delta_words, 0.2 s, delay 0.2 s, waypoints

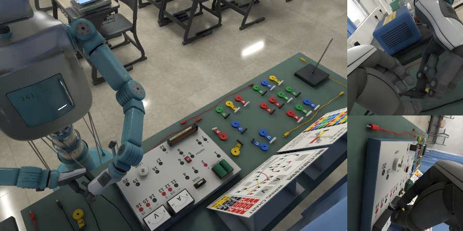R -288 896 376, 68 58 -45, 55 0 83, 2, tips 16 34 125, 16 57 126, 6 44 67. L -269 878 362, -28 96 0, 65 19 74, 25, tips 15 -26 124, 24 -66 125, 6 -67 125. Base. Camera 1026, 1 77 64, 100 -1 0

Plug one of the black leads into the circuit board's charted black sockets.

R down 1 tipaway 0 close 1t500505498i501494498m500500501 L left 3 down 4 away 3 tipaway 0 close 13t500493500i500508500m500508500 B500501500
